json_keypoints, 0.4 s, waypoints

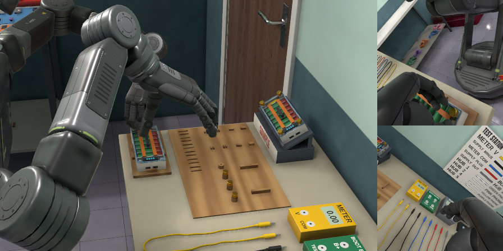R 435 -228 358, 0 0 -100, 100 0 0, 96, tips 15 -12 123, 21 106 124, 4 106 125, -13 107 122, -28 104 102. L 407 300 65, 0 0 -100, 53 85 0, 22, tips 16 -29 124, 24 -65 125, 6 -66 125, -10 -40 65, -21 -39 58. Base. Camera 300 -1028 856, 16 84 -52, 98 -19 0
{"right": {"points": [434.6, -227.9, 477.7, 376.7, -227.9, 357.7, 492.7, -227.8, 357.7], "thumb": [15.0, -12.0, 123.1], "index": [21.1, 105.6, 124.2], "middle": [4.0, 106.2, 125.3], "ring": [-12.5, 106.7, 121.6], "little": [-28.1, 104.4, 102.2]}, "left": {"points": [407.1, 300.9, 185.2, 418.2, 318.2, 65.2, 396.2, 282.7, 65.3], "thumb": [15.9, -28.7, 124.4], "index": [23.9, -65.3, 125.3], "middle": [6.1, -65.6, 125.1], "ring": [-9.8, -40.2, 65.2], "little": [-21.0, -38.6, 58.5]}, "base": [0.0, 0.0, 0.000]}

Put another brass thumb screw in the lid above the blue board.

{"right": {"points": [434.7, -228.4, 477.6, 376.8, -228.3, 357.6, 492.8, -228.2, 357.6]}, "left": {"points": [472.0, 229.1, 189.8, 471.1, 249.6, 69.8, 472.2, 208.0, 69.9], "thumb": [15.1, -28.7, 124.3], "index": [23.4, -65.1, 125.9], "middle": [6.5, -66.1, 125.3], "ring": [-9.8, -40.9, 65.4], "little": [-21.2, -38.6, 59.9]}}
